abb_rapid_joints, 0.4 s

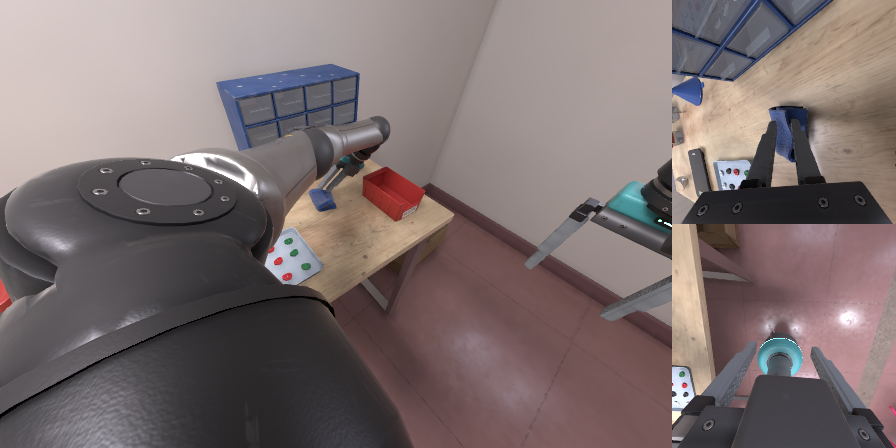R joints 94 18 -83 93 -86 98 -105, 401 5 989, 0 0 -100, 0 -100 0, 80. L joints 63 47 -63 36 45 -102 -122, 362 553 830, -46 38 -80, 81 -19 -55, 20. Torso joints 212. Camera 56 65 1262, 40 56 -72, 82 -58 0
T_ROB_R: MoveAbsJ [93.9,18.4,-82.8,92.7,-85.9,98.2,-105.1], vmax, fine, tool0;
T_ROB_R: g_MoveTo 80.0;
T_ROB_L: MoveAbsJ [63.4,47.5,-63.2,36.4,44.9,-101.8,-121.9], vmax, fine, tool0;
T_ROB_L: g_MoveTo 19.9;
Set_torso [211.9];

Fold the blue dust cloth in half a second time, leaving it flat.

T_ROB_L: MoveAbsJ [62.0,47.4,-63.0,34.7,45.0,-99.5,-122.5], vmax, fine, tool0;
